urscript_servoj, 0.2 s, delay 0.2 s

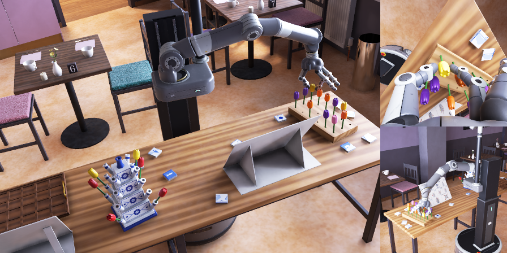R joints -82 70 27 53 -58 73 42, 50 743 131, 13 5 -99, 66 74 12, 25, tips 0 -25 176, 30 125 157, 0 23 178, -30 125 157. Torso joints 816. Base. Camera 1730 -144 1296, -79 9 -60, 19 98 -10
servoj([-1.4271, 1.2301, 0.4747, 0.9214, -1.0186, 1.2745, 0.7364])
rq_move(213)
set_thumb([0.000, -0.025, 0.176])
set_index([0.030, 0.125, 0.157])
set_middle([0.000, 0.023, 0.178])
set_ring([-0.030, 0.125, 0.157])
set_torso([0.816])
set_base([0.000, 0.000, 0.0000])

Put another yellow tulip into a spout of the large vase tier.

servoj([-1.4258, 1.2142, 0.4752, 0.9272, -1.0161, 1.2848, 0.7303])
rq_move(242)
set_thumb([0.000, -0.017, 0.173])
set_index([0.030, 0.116, 0.164])
set_middle([0.000, 0.008, 0.173])
set_ring([-0.030, 0.117, 0.163])
set_base([0.000, 0.000, -0.0002])
